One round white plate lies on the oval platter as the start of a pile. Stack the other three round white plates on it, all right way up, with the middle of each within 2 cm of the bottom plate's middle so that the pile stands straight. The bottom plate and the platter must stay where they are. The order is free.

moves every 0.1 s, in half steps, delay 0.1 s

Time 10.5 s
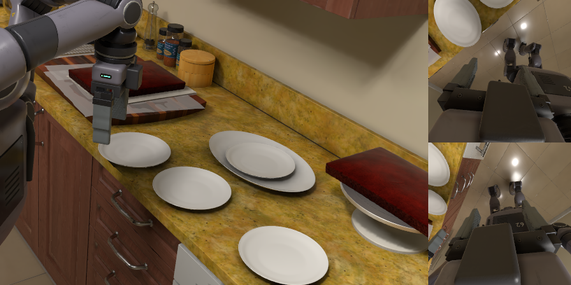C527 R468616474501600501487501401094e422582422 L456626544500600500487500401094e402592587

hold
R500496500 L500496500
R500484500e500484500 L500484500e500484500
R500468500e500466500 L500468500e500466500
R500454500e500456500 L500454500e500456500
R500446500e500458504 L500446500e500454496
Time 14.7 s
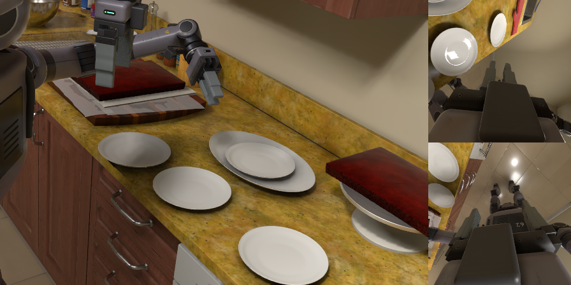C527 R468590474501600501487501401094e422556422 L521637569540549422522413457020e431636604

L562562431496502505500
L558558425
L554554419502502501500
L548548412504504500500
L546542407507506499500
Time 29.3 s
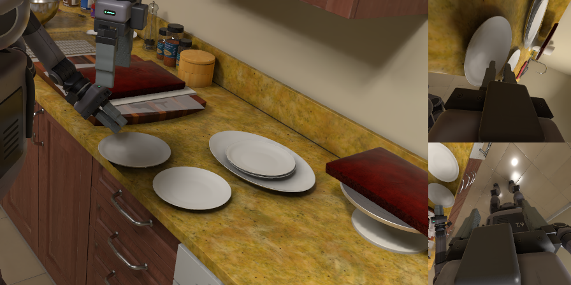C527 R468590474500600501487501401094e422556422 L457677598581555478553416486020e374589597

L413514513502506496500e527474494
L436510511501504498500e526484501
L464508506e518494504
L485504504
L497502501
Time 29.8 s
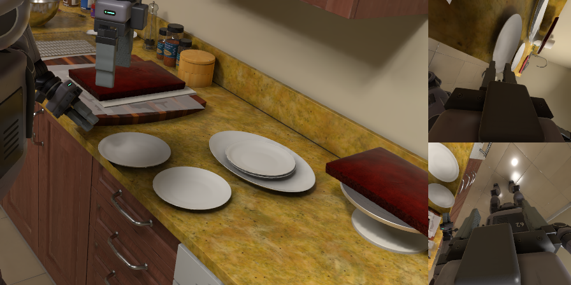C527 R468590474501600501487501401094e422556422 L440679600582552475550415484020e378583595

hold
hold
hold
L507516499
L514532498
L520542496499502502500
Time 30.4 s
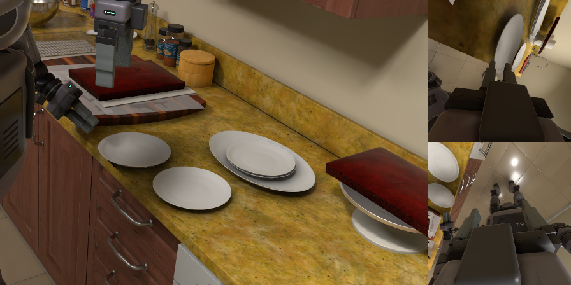C527 R468590474501600501487501401094e422556422 L441681600581552475550415484020e378584596

L521542496
L525532494499500502500
L528518491
L528506491
L527502488
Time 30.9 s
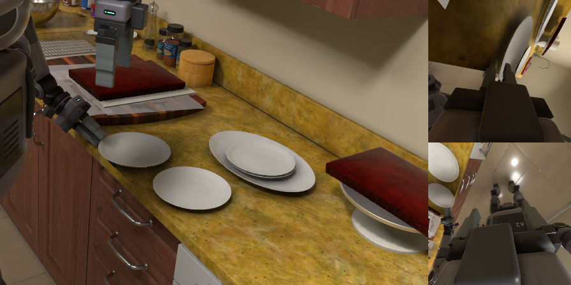C527 R467590474501600501487501401094e422556422 L447689598581553474551415484020e381592602

L528502491
L523502493500500500480
L518502495
hold
hold
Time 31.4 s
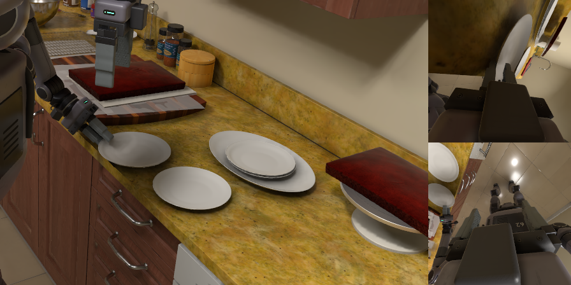C527 R467590474501600501487501401094e422556422 L452689597581554475551416484019e382593602

hold
hold
L497498501
L497484503
L494468504
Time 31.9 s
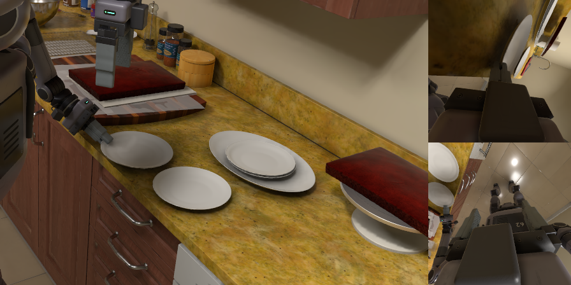C527 R468590474501600501487501401094e422556422 L452689597581553474551415484004e382593602

L493454506
L494448504
L496450505
L496458505498500495500
L498474504e490488489
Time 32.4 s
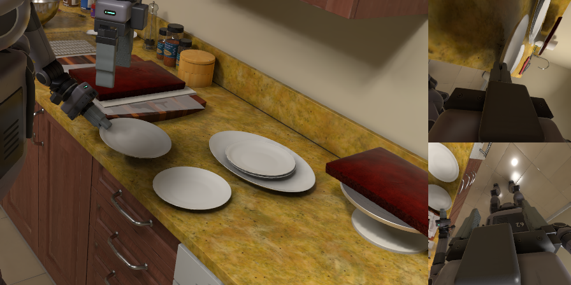C527 R468590474501600501487501401094e422556422 L450678598580554475552416484004e381583597

Le490498498
hold
hold
L518496490
L542494480499496497500
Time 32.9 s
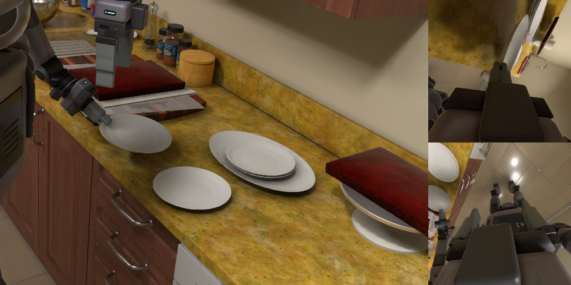C527 R468590474501600501487501401094e422556422 L451676598581554475551416484004e380581595

L569492470499494497500
L586490466500494496500
L597490469500494496500
L603490476499494497500e507564534
L605492486499494497500e516578538
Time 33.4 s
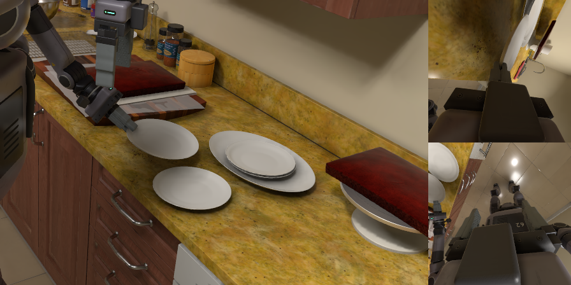C527 R468590474501600501487501401094e422556421 L471674591582554479552416487004e380587599

L605494495500494496500e519594540
L605494501500494496500e529602537
L607494507500494496500e543598531
L607494516500494496500e564574523
L605496519500496496500
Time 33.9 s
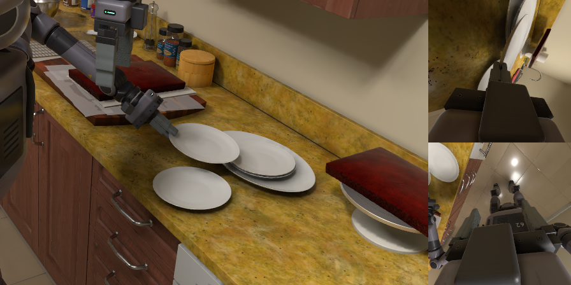C527 R468590474501600501487501401094e422556422 L499673591583553484553415490004e388611609

L605498525500494496500
L603498529500494496500
L600498532502494496500
L593504531
L575514523501496498500
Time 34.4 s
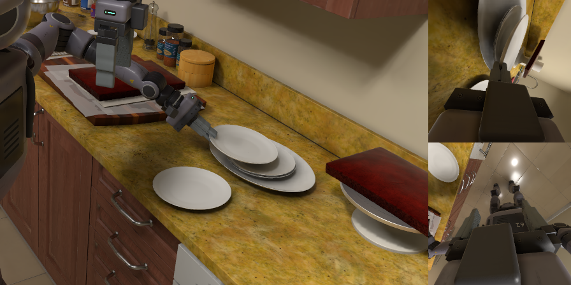C527 R468590474501600501487501401094e422556421 L526674597584553488553415493004e410620611

L553524513
L535528505501498498500
L523526502501500498500
L513516501
hold
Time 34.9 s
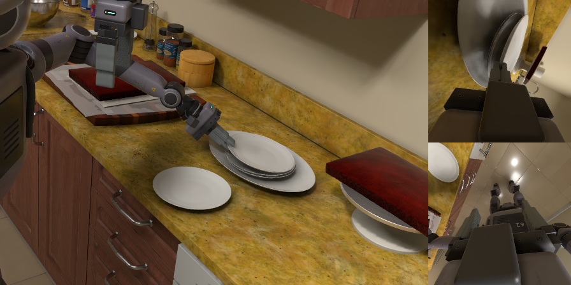C527 R468590474501600501487501401094e422556421 L538680599583554489554416493004e424625608

L500500500500500500500
hold
hold
L503496497
L508494497501498503515
L508494497
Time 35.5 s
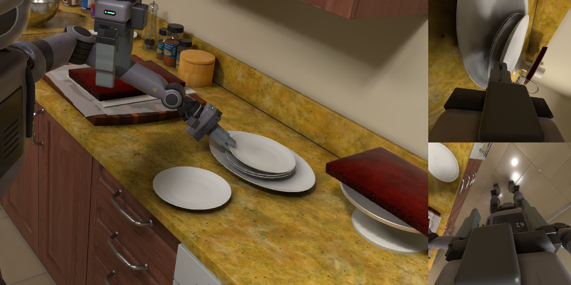C527 R468590474501600501487501401094e422556422 L538680599583554489554416493004e425626608

hold
hold
hold
hold
L499500497501500507500
L499500497503500517500
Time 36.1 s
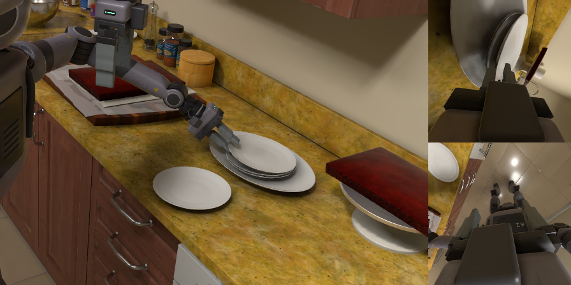C527 R468590474501600501487501401094e422556422 L539680599583555490555417493019e425626607

L502500501506500527500
L501500503505500533500
L500500500505500537500
L496500500505500537500
L491496500505500533500
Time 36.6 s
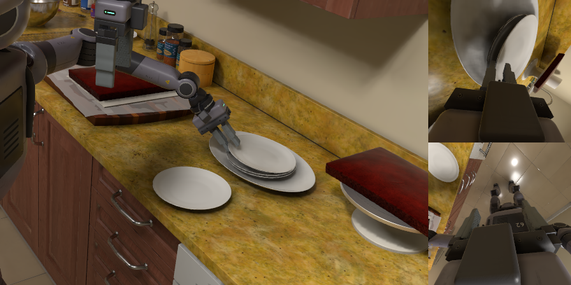C527 R468590474501600501487501401094e422556422 L539680599566574492574433490019e431626605

L482490501504500526500
L463470499501504507500
L442454492496508489500
L422462474493516481500
L414486452490524478500
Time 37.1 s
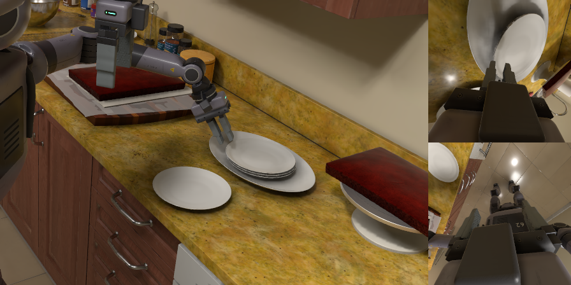C527 R468590474500600501487501401094e422556422 L531675598555583491582444487019e429624607

L410502442490530478500
L406508440490530478500e401484515
L406512440488530477500e405490505
L406514440488530477500
L407520443490530478500
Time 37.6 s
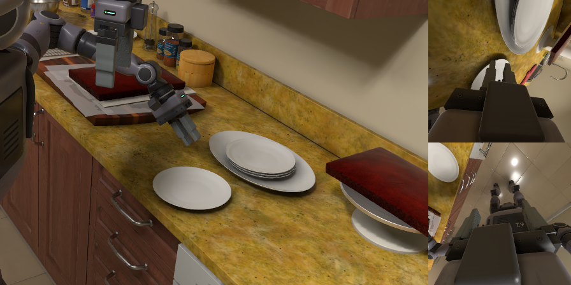C527 R468590474500600501487501401094e422556422 L507674584566569470564427474019e402619611

L408522445489530480500
L426520455492524483500
L447516467494518489500
L473510481496510494500
L490504493
